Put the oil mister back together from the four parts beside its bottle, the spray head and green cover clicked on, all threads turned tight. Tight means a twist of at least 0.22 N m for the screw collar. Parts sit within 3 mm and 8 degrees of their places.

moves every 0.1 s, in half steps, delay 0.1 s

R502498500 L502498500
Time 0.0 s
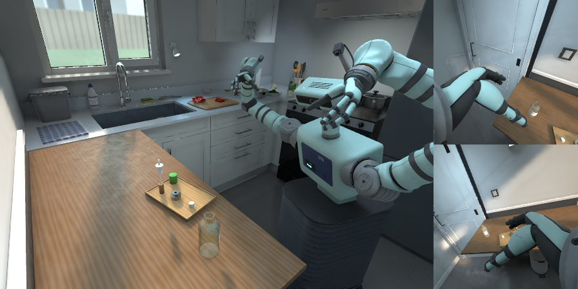C525 R531544483530551419408494462081t513490603i518589604m503590605e549582572 L555536370424565507505496600081t513510603i518411604m503411605e648542360

B503502500
B512507499
R501498496 B523513499
B534519498
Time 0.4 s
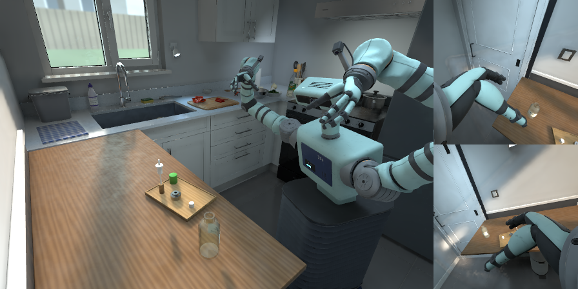C525 R529544482529550419407494463081t513490603i518589604m503590605e547582571 L554535368424565507505496600081t513510603i518411604m503411605e646542359

L492504486 B542525498
B548529498
B552530497
B553530497
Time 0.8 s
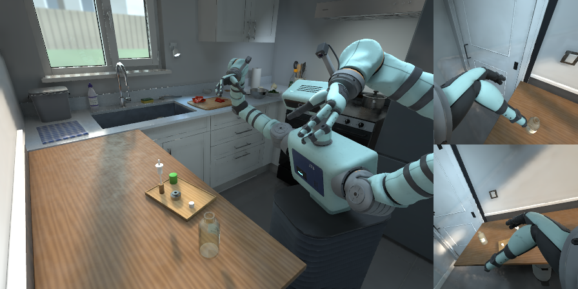C525 R512544464529551419407495463081t513490603i518589604m503590605e534583556 L536536350425565507506495600081t513510603i518411604m503411605e631543343

B551529498
B547527498
B539523498
B530518498
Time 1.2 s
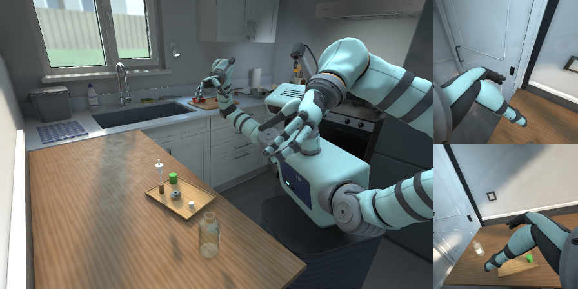C525 R495544447529551419407495464081t513490603i518589604m503590605e517582538 L518536333425565508507495600081t513510603i518411604m503411605e613542325

B520511499
B509505500
hold
hold
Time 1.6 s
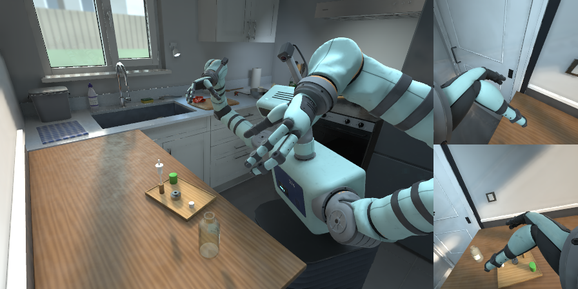C525 R490544441529551419407495464081t513490603i518589604m503590605e510582531 L512536327425565508507495600081t513510603i518411604m503411605e605543317

hold
hold
hold
hold
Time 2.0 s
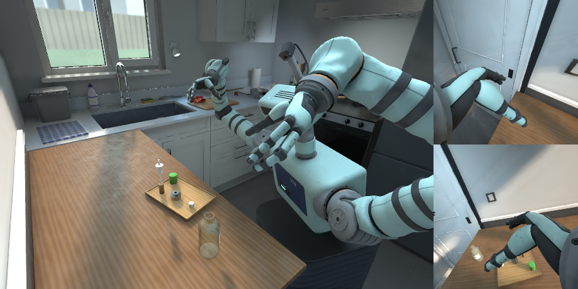C525 R490544442528551419407495464081t513490603i518589604m503590605e510582531 L512536328425565508507495600081t513510603i518411604m503411605e605542317

hold
hold
hold
R502496500
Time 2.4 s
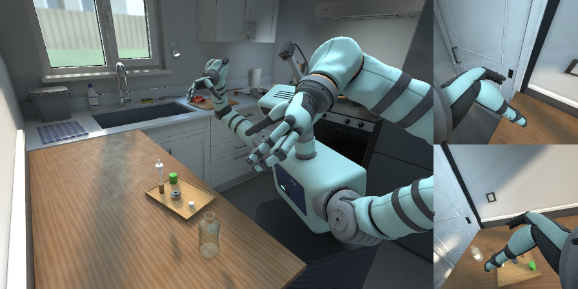C525 R490544442528551419407494464081t513490603i518589604m503590605e510582531 L513535328425565508507496600081t513510603i518411604m503411605e605542317

R504486501e507486503 L506486501e522478525
R510468502500500502500e521464508 L510466502500500502500e539450542
R516450503e525446509 L516448503e530438532
R512444502e520442504 L514444503e513440517
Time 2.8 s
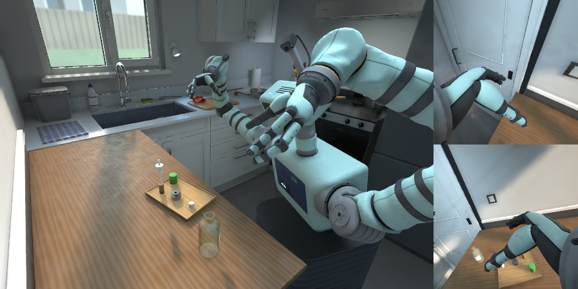C525 R491539442528551418407494464081t513490603i518589604m503590605e512578531 L513531328424565508507496600081t513510603i518411604m503411605e609537322

R502450498e512448500 L502452498e502444511
R493458497e508456500 L493460495e501448506
R491468496e510460502 L491468496e502450502
R494480497e513468507 L494482497e501458496
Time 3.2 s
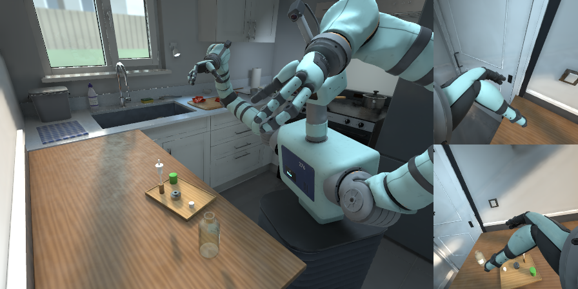C525 R491529442528551419407494464081t513490603i518589604m503590605e516566532 L513520328424565508507496600081t513510603i518411604m503411605e612525325

R498494498500500498500e506486503 L498496498500500500500
Re500498500
R500500500
hold
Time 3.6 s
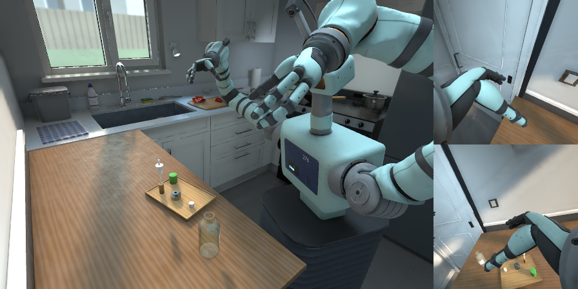C525 R490528442529550419407495464081t513490603i518589604m503590605e517562533 L513520328424565508507496600081t513510603i518411604m503411605e612519324

hold
L506494501500500500500
R509492498496500497500
R510486490488498488500e494504497
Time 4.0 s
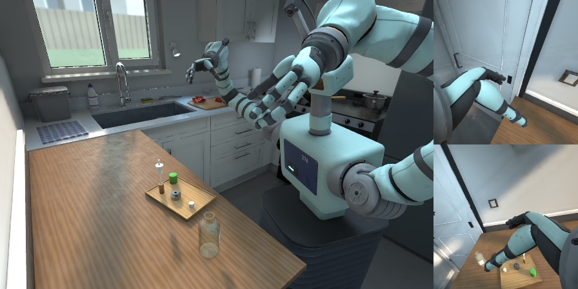C525 R490528442529550418407495464081t513490603i518589604m503590605e518562533 L512519328425565508507496600081t513510603i518411604m503411605e612519324

R513480484480494476500e493502495
R518470481472492464500e491504494
R525458478465490451500e491504494
R526448479459486437500e491504494
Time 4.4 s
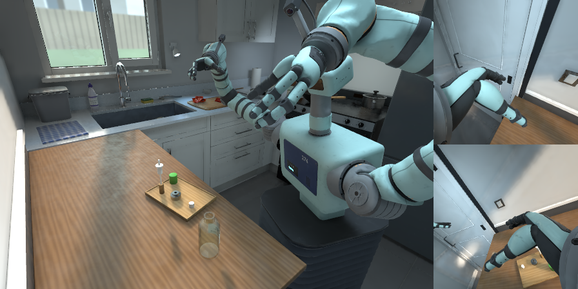C525 R493522438542528413409510459081t513490603i518589604m503590605e516563532 L512519328425565508507496600081t513510603i518411604m503411605e612519324

R521436484453482424500e485508491
R512426490450480409500e482510488
R498422498447476394500e480512486
R480418506446470380500e480514486
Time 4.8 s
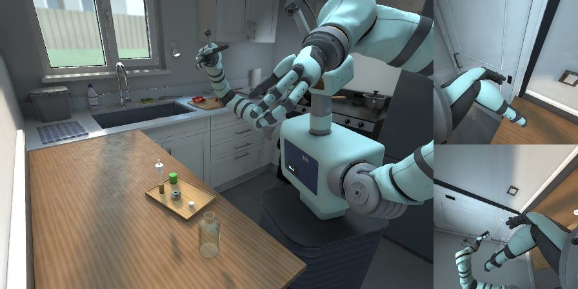C525 R497506435551466421434544438081t513490603i518589604m503590605e514564530 L512519328425565508507496600081t513510603i518411604m503411605e612519324

R459422514448464368500e483512484 L502498500
R437434519448456356500e478512486
R415452520448450347500e479514484
R395478519447444341500
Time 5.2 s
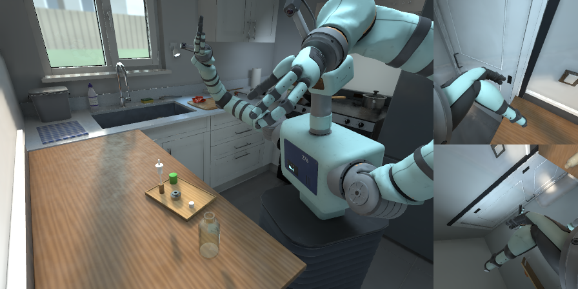C525 R484489439498410456512544411081t513490603i518589604m503590605e510566527 L512519328425565508507496600081t513510603i518411604m503411605e612519324

R382510510448442337500
R374542500448444337500
R374574490447452339500
R384606480449460340500
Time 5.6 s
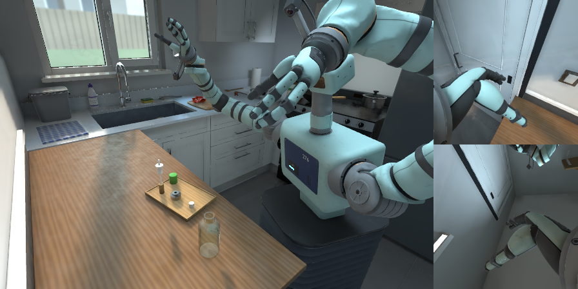C525 R454495441418454465555458427081t513490603i518589604m503590605e506569524 L512519328425565508507496600081t513510603i518411604m503411605e612519324

R405628474454470345500
R432642471459478352500
R459646470464486359500
R483644470474494371500
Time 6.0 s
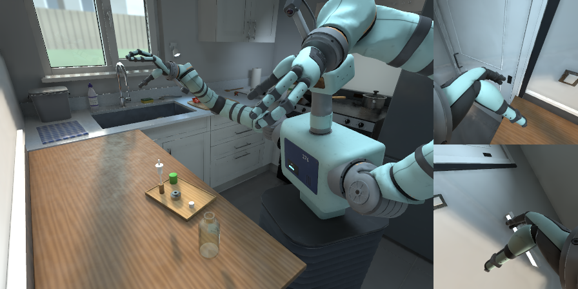C525 R435528434426541447481411458081t513490603i518589604m503590605e502571520 L512519328425565508507496600081t513510603i518411604m503411605e612519324

R503636476486500383500e487504485
R514626488497504398500e487506485
R521614496508506414500
R528594503513506429500
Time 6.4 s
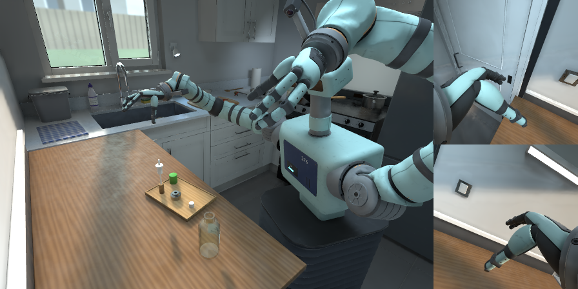C525 R437559429479579442419453465081t513490603i518589604m503590605e500572518 L512520327425565508507496600081t513510603i518411604m503411605e612520324

R533578508515504442500
R531558510513502454500
R523540508510502467500
R513522505508502479500e494504491
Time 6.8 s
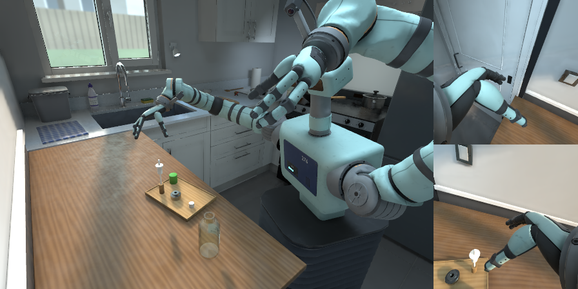C525 R444576431512586451407493465081t513490603i518589604m503590605e500571517 L513519328425565508507496600081t513510603i518411604m503411605e612520325

R508508501
hold
hold
hold
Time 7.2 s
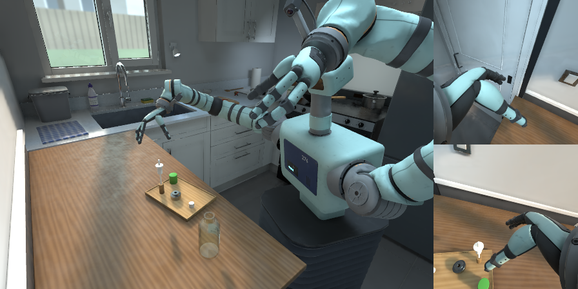C525 R445579432517587453406500465081t513490603i518589604m503590605e499571516 L512519328425565508507496600081t513510603i518411604m503411605e612519324

R502496500
hold
hold
R504494501
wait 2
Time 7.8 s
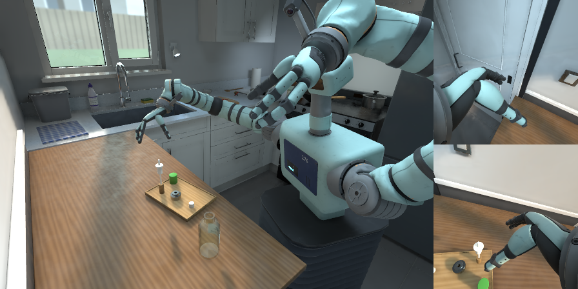C525 R445578432517587453406500465081t513490603i518589604m503590605e499571516 L512519328425565508507496600081t513510603i518411604m503411605e612519324

hold
L491504494502502502500e485508483
L474514485503506505500e474516467
R502496498 L452530473504510509500e467524457
L433546465506516513500
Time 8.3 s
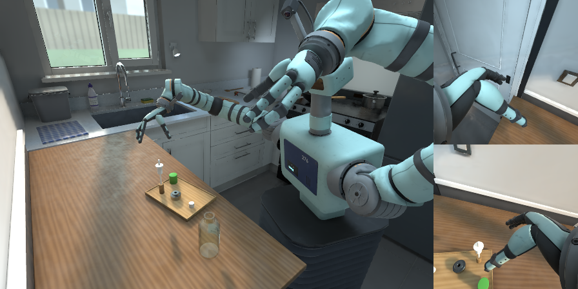C525 R445578432517587453406500465081t513490603i518589604m503590605e499571516 L509521326424564510509495599081t513510603i518411604m503411605e609521321

L426558463505520517500
L425564465505524517500
L430572470503528519500
L438582474503532519500
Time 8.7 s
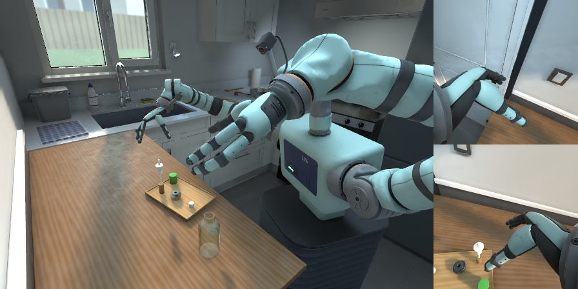C525 R445578432517587453406500465081t513490603i518589604m503590605e499571516 L493533319420555524524493597081t513510603i518411604m503411605e602528310

L448592482504538519500
L461598491504542519500
L480604500505544517500
L498606512505546515500
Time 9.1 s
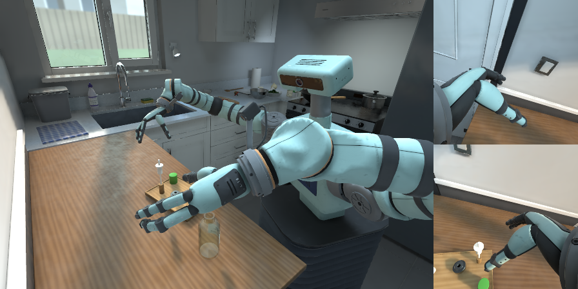C525 R445578432517587453406500465081t513490603i518589604m503590605e499571516 L480553315423543547550496586081t513510603i518411604m503411605e599540300

L518604522507548516500
L534598527510546514500
L547592529510544512500
L559586534513544509500
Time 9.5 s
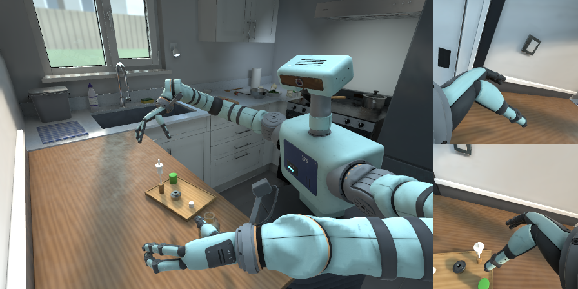C525 R445578432517587453406500465081t513490603i518589604m503590605e499571516 L483576320440532573577499564081t513510603i518411604m503410605e600549295

L567578535513542507500
L571570536513540507500t500499500
L557564543511532504500t500494502i500504501m500502500
L535556549508522501500t500498501i500502501
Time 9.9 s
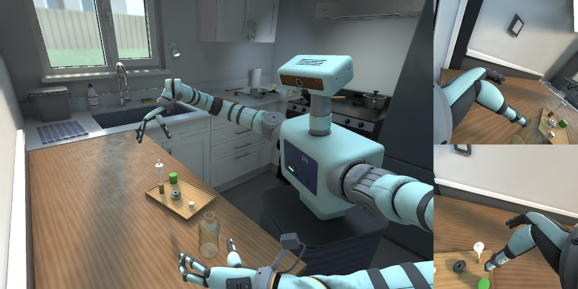C525 R445578432517587453406500465081t513490603i518589604m503590605e499571516 L497594328463521591593500538081t513510603i518411604m503410605e600553293

L513544551504512501500m500502500
L497534548502504500500m500502500
L495524536m500501500
L498512522
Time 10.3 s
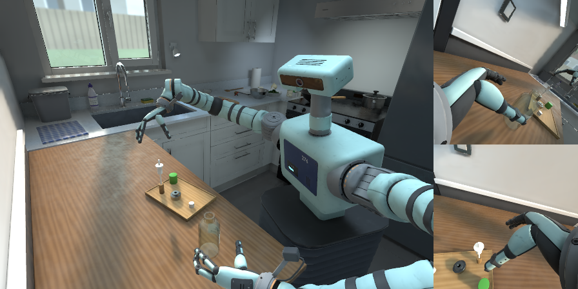C525 R445578432517587453406500465081t513490603i518589604m503590605e499571516 L501605339473517595596500528081t513508604i518413605m503413605e590552294

L500504510
hold
hold
hold
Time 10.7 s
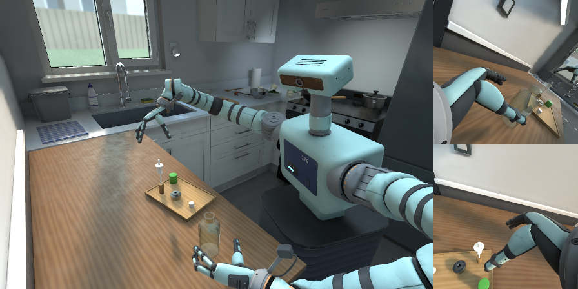C525 R445578432517587453406500465081t513490603i518589604m503590605e499571516 L500607342473517595596500528081t513508604i518413605m503413605e587552295

hold
hold
L504492501
hold
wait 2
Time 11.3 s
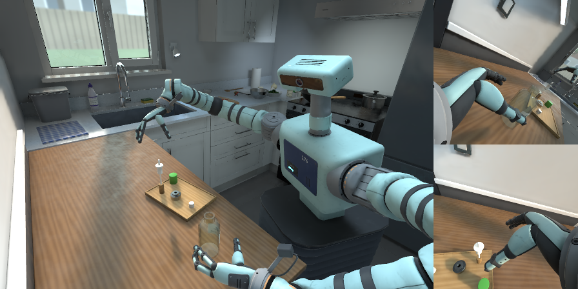C525 R445578432517587453406500465081t513490603i518589604m503590605e499571516 L500606342473517595596500528081t513508604i518413605m503413605e588552295

L500500510t500499500i500502500m500501500
L498504522t500496500i500503500m500503500
L493508537t500494501i500502500m500502500
L489512547t500485502i500508502m500505500
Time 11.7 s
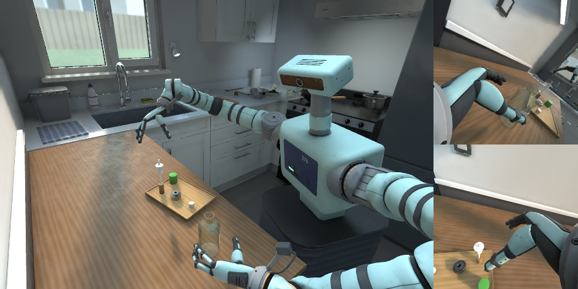C525 R445578432517587453406500465081t513490603i518589604m503590605e499571516 L500607344473517595596500528079t513507604i518415605m503414605e586552295

L489510547t500498500i500503500
L492506543t500492501i500506501
L496502532t500504499i500498499
L499500518i500499499
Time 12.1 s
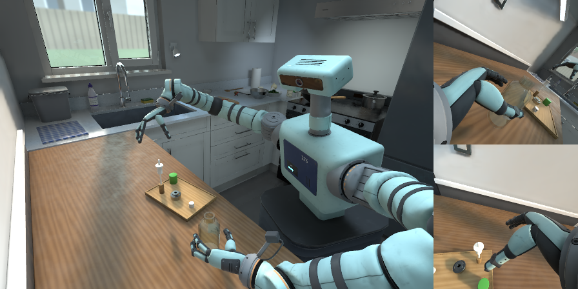C525 R445578432517587453406500465081t513490603i518589604m503590605e499571516 L497610354473517595596500528066t513499605i518421606m504419605e578552298

L500500508t500505499
L502498502
hold
Lt500498500i500504500m500503500
Lt500495500i500506500m500505500
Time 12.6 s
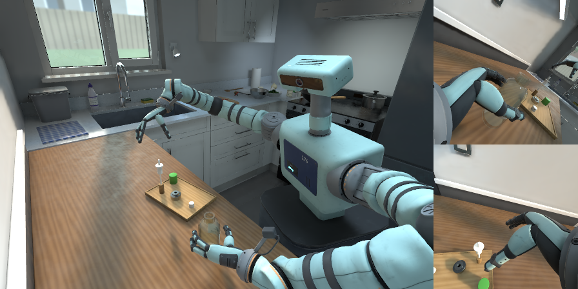C525 R445578432517587453406500465081t513490603i518589604m503590605e499571516 L496610356473517595596500528070t513502605i518420605m504419605e576552299

Li500506500m500505500
Lt500496500i500506500m500505500
Lt500496500i500506500m500505500
Lt500496500i500501500m500505500
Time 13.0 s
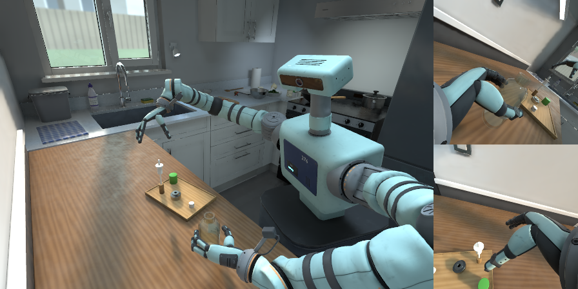C525 R445578432517587453406500465081t513490603i518589604m503590605e499571516 L496610356473517595596500528060t513497605i518426605m504424605e576552299

Lt500496500m500505500
Lt500496500m500505500
Lt500496500m500501500
Lt500489499i500509500m500503499
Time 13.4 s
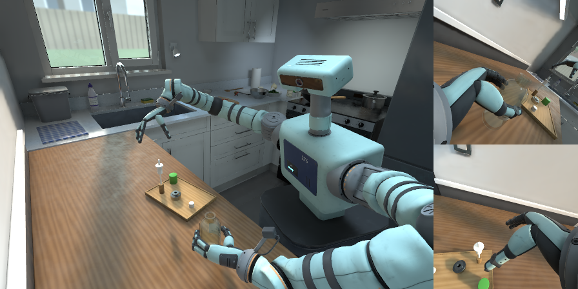C525 R445578432517587453406500465081t513490603i518589604m503590605e499571516 L496610356473517595596500528053t513494605i518427605m504429605e576552299

Lt501476497i500517499m500508499
Lt502466492i499524496m500513497
Li499522496
Lt503465491i499524495m500514497
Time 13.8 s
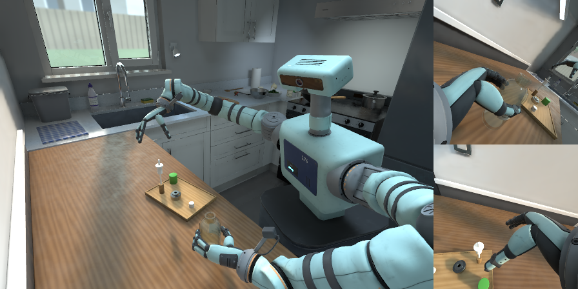C525 R445578432517587453406500465081t513490603i518589604m503590605e499571516 L496610356473517595596500528048t513491605i517430605m503430605e576552299

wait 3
R502498500t500501500 L502498500
R502500498t500502501i500498501m500497500 L502500500
R505504497t500507502i500496501
R505506495t500504501i500498501
R503506494t500507501i500497501 L500500500
